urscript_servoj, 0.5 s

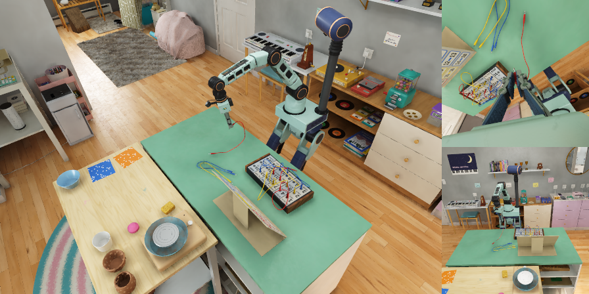R joints 10 32 7 71 0 89 21, 542 -32 308, -20 9 -98, -43 -91 0, 8. Torso joints 345. Base. Camera 1296 1012 1342, -40 -61 -68, -81 59 -6
servoj([0.1790, 0.5645, 0.1271, 1.2352, 0.0083, 1.5488, 0.3741])
rq_move(241)
set_torso([0.345])
set_base([0.000, 0.000, 0.0000])

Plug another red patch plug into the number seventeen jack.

servoj([0.1552, 0.7163, 0.1609, 1.3063, 0.1940, 1.6160, 0.5326])
rq_move(255)
